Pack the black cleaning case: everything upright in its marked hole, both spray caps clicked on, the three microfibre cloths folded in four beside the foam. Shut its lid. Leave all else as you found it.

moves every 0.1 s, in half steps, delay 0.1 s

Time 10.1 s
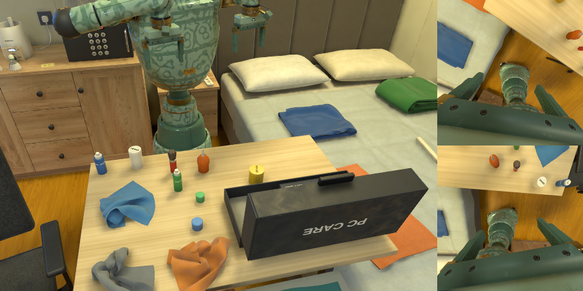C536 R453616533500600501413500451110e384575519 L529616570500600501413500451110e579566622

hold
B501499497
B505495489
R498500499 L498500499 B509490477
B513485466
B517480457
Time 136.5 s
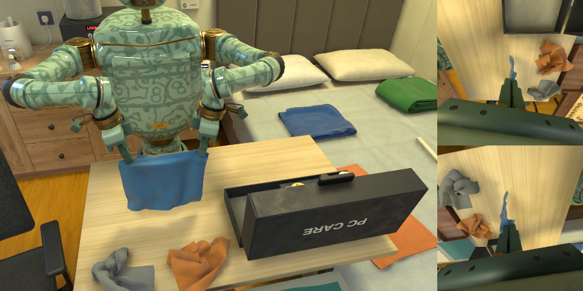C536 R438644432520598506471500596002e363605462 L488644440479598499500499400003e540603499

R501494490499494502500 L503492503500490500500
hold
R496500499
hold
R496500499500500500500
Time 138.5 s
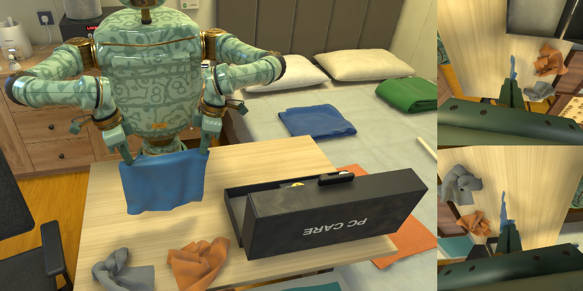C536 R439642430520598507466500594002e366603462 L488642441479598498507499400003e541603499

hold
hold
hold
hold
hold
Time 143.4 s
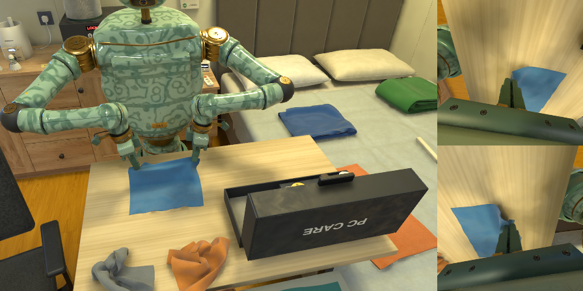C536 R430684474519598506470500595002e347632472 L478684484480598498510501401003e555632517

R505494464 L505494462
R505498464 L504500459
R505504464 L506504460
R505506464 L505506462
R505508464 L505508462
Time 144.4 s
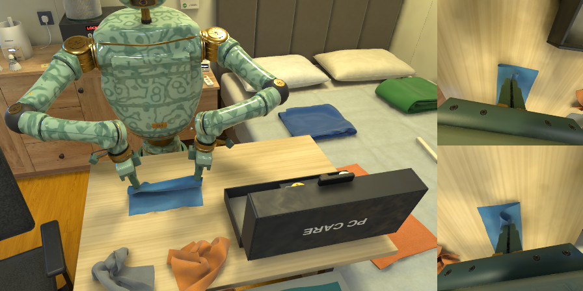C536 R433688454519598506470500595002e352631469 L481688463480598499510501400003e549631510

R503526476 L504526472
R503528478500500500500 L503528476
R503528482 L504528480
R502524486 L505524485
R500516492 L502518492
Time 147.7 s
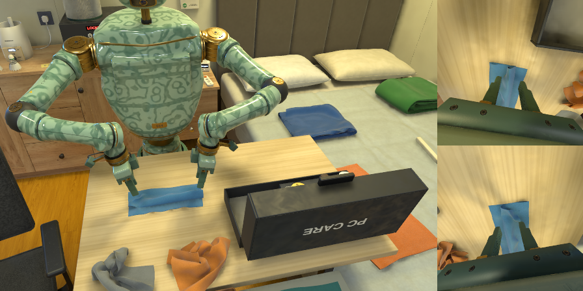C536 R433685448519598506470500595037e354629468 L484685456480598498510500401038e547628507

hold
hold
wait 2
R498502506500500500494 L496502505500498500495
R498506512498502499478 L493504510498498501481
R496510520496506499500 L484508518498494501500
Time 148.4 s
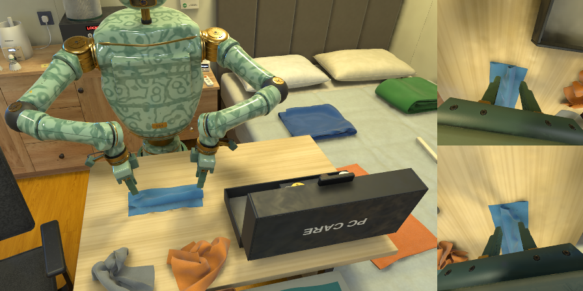C536 R432685448519598506470500596021e354629468 L483685457480598498511500401026e547628507

R496514528497510497481 L477512527498492501486
R495518530499510498500 L472516529496492501500
R495522530498510499500 L472520531496490501495
R497524522498508499500 L477524527498492501500
R500526515499504498500 L484526518499494502500e493528508
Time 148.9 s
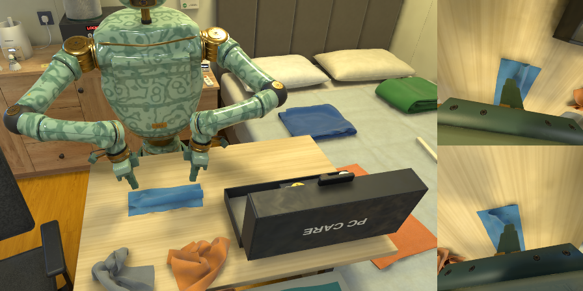C536 R431690456521598502479503598000e350633470 L477689464479598493519497402000e547632509

R500528508 L489530509
R500528506 L493530504
R501524504 L495528503
R501520502 L497524503
R502514501 L499516502
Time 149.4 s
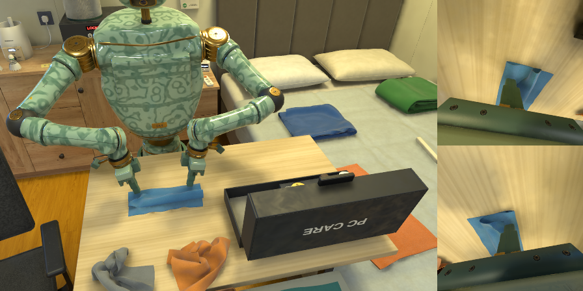C536 R431697457522598502480503598000e349637473 L474697465479597493520497402000e545638511

R500508500 L499510502
R499504502
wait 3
L500500500
R500500500
R500502500
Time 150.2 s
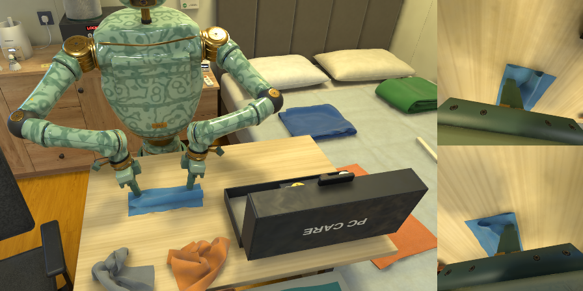C536 R431699458522598501480503598000e349638473 L474699465478597493520497402000e545640511

L499502502
R501500502
R501502502 L498502499
R501502498500500500511 L499500498498500499511
R502500492 L500500494
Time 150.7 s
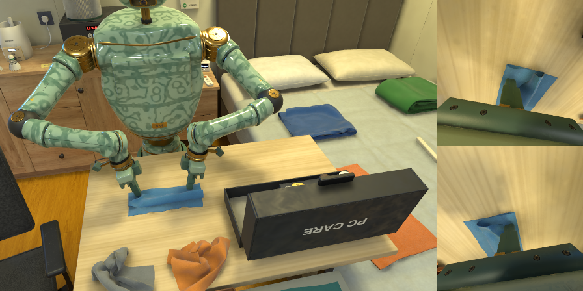C536 R432700458522598501480503598000e350639473 L474700465479597493520497402000e545640511

R503498489500500500520 L503500489500500500511
R502498488 L502500486
R502498488500500500511 L502502488500500500511
R502498488 L501502490
R502498488500500500511 L503500490500500500511
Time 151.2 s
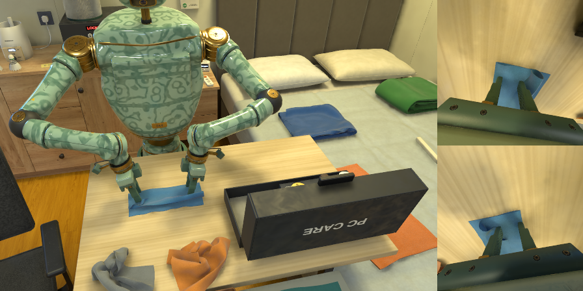C536 R432700454522598502480503598033e351638472 L474700462479597493520497402033e544640510

R502498488 L504500487
R503498489500500500511 L502502486500500500511
R503498489 L502500488
R501498490498500499511 L503500490498500499511
R502498488 L502500488
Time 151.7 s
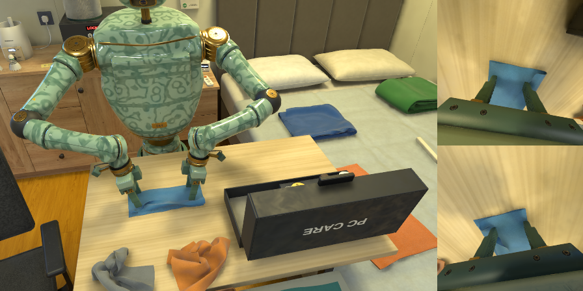C536 R433700451522598502480503598066e352638471 L475700459479597493520497402066e543639509

R502498488499502502511 L502500488498500499511
R503498489 L504500487
R503500490500500500511 L503500489500500500511
R502500488 L502500488
R502498488500500500511 L502500488498500499510
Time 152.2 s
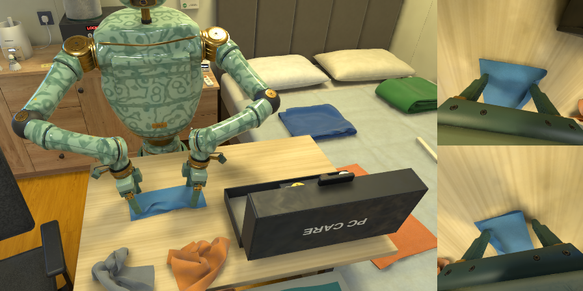C536 R434699448522598501480503598088e354637471 L476700456479597493520497402089e542639508

R502498488 L503500489
R503498489500500500511 L503500489500500500511
R503498489 L502500488
R500500492 L501500490
hold
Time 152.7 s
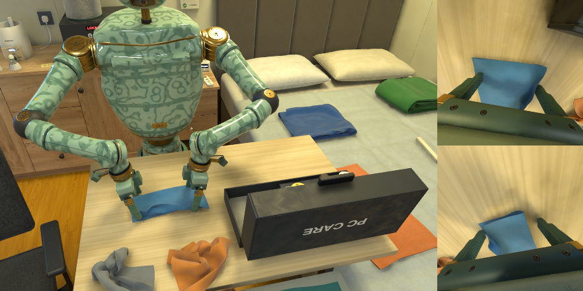C536 R434699444522598501480503598110e356637470 L477700452479597493520498402110e540638506

R500498500
hold
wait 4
R500496500 L500498500
R501494498 L501492498
R502488494 L501484496
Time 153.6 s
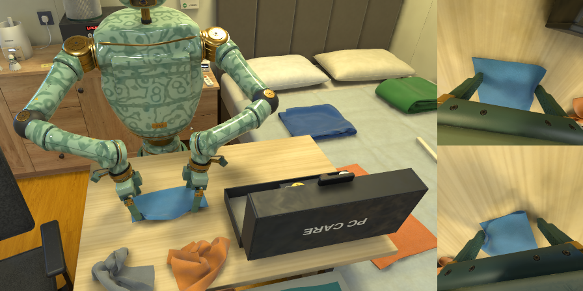C536 R434699444522598501480503598110e356637470 L477700452479597493520497402110e540638506

R502480492 L502478494
R501476490 L502472492
R502474488 L502470492500502500500
R502474488500496500500 L504472495499508498500
R499474489499492502494 L507476498499514496492
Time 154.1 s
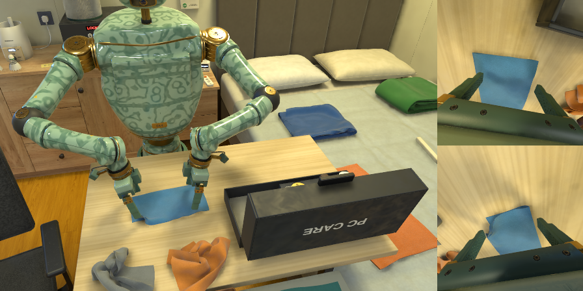C536 R435694441522598501480503598110e357634468 L477694450479597493520497402110e541635505

R495474488497486503500 L510478501500522494500
R491476489498482506494 L511482505500528492493
R489476488498478508500 L513484506498530491500
R487476488495474509494 L512484508498532491495
R485476489495472509500 L514484508498532491500
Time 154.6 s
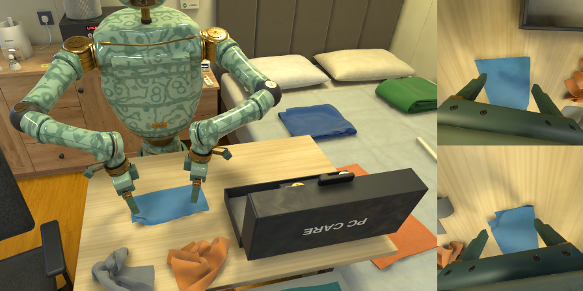C536 R433687438517598502466504594098e358627466 L480688450484599496498495400096e541628503

R485476489498472508493 L513482506498532491494
R485476487498472508500 L513484506498532491500
R487476488497472510494 L514484508500532492494
R487476488497472510500 L515482507500530492500
R487476488495472509494 L515484507498530491494
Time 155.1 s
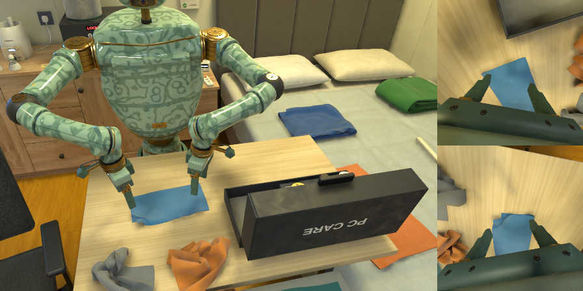C536 R429681434509600503442503581079e360619464 L484684452491600499467496406079e542621501

R485476489496472507500 L513484506498532491500
R485476487496472507495 L513484506498532491496
R487478488496474507500 L511486505498532493500
R489480488494472506497 L508490507499532496496
R490480486492472506500 L503492505501532496500
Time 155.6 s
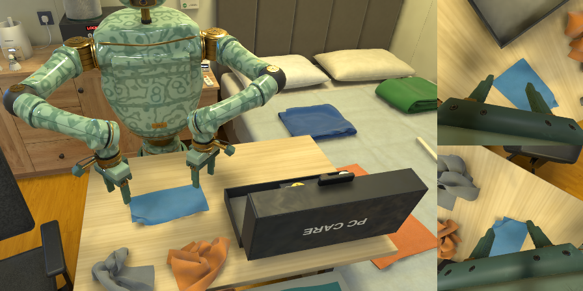C536 R426675430501600500422501563068e361612463 L488680453498600499440498420069e543615501

R488482486493472504496 L501496504501532498496
R490482486493472504500 L499496504500534500500
R491482487493472504496 L498496506500534500497
R491482487493472504500 L500496506500532500500
R489482488493472504497 L500496506500532500496e502500501
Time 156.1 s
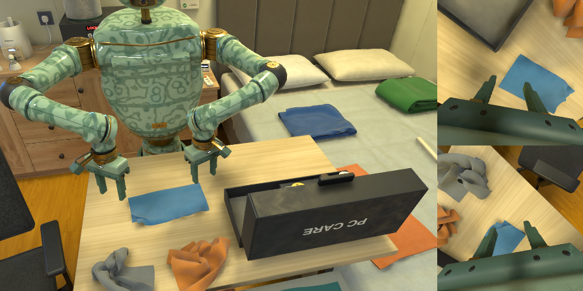C536 R423670426498600493408501539057e360607463 L488679455499600500418499443058e543612501

R489482488491472503500 L498496506498532499500
R490484486491472502497 L498498506500532500497
R491484487493476502500 L499498504500530500500
R494486492495480503500 L499498504500526500500
R495490494495484503500 L499498504500518500500
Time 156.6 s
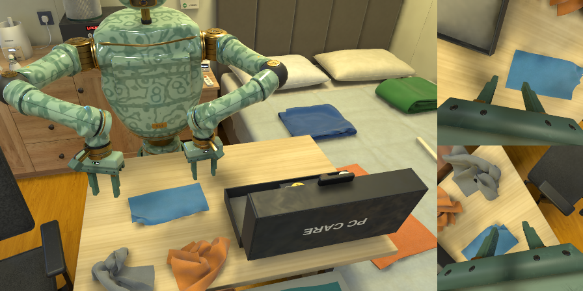C536 R420666422499599485401501514051e357603464 L488678456499600500404499471051e544611501

R497494497498490501500 L501498502500510500500
hold
hold
hold
L498502501
L496508501500498500497
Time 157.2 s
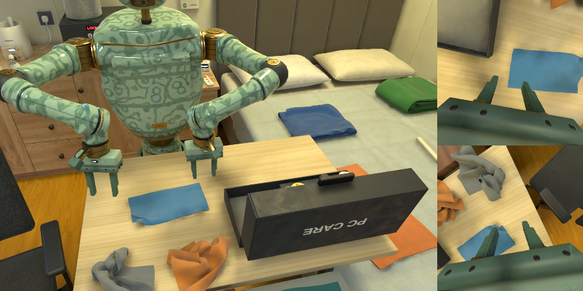C536 R420664421499599483400500506051e356602464 L488678456499600500402499480051e544610501

L494518500
R500498500 L492524500501496498497
L488530498501494498500
L485534500498494499500
L487536500498494499500
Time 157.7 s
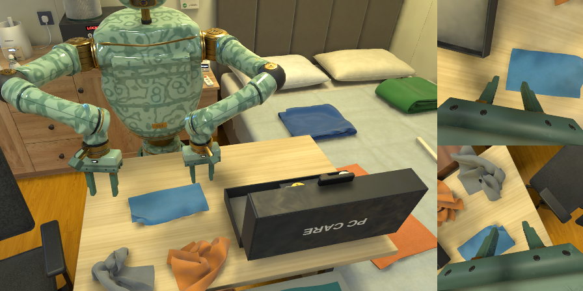C536 R420664421499599483400500506051e357602464 L486684456500600500403500477046e541613500

L488536498500496500496
L485538500500496500500
L488536498500494500500
L490532499500494500500
L492526500
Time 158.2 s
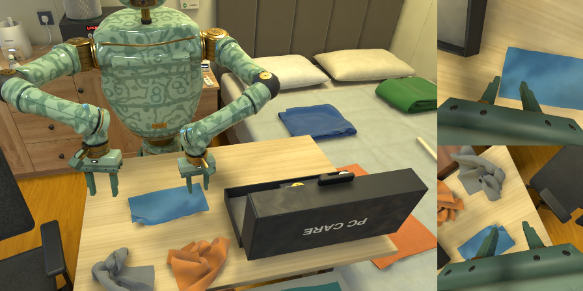C536 R420664421499599483400500506051e357602464 L482694455500600500404500472042e537620498

L491518502500498500500
L494510500498498499497
hold
hold
hold
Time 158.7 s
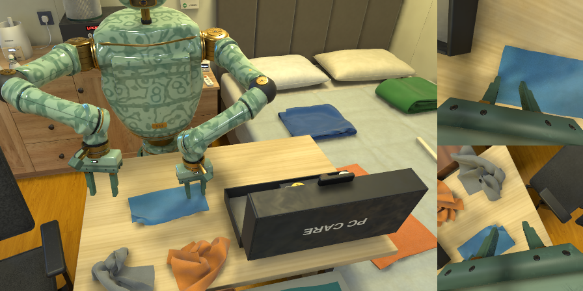C536 R420664421499599483400500506051e357602464 L480699455501600500405501469039e535623497

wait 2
L499500502
L499504502
L500506500
L500506500
L499504502500500500494
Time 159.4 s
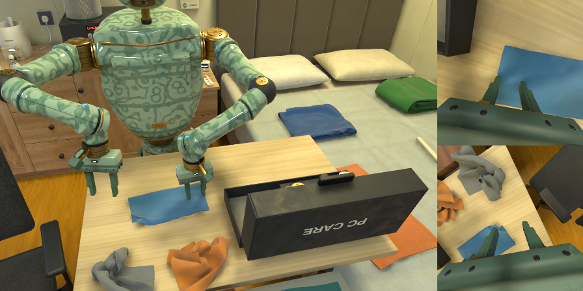C536 R420664421499599483400500506051e357602464 L481700455501600500405500469039e535623497

hold
hold
L502502501
L502504501500500500492
L500506500
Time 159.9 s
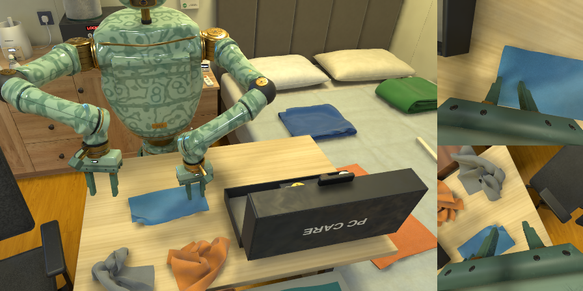C536 R420664421499599483400500506051e357602464 L481701455501600500405501469026e535624497

hold
hold
L499506502500500500493
hold
hold
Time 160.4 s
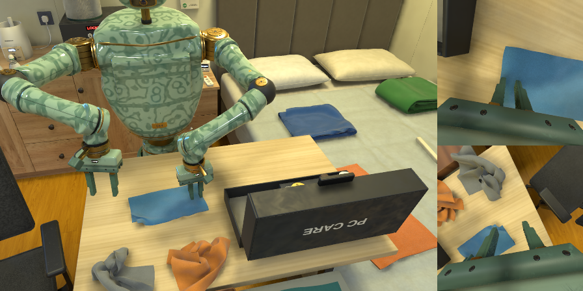C536 R420664421499599483400500506051e357602464 L481701455501600500405501469019e535624497

hold
L499504502499500502493
hold
L499506502
hold
L499506502502500501495
hold
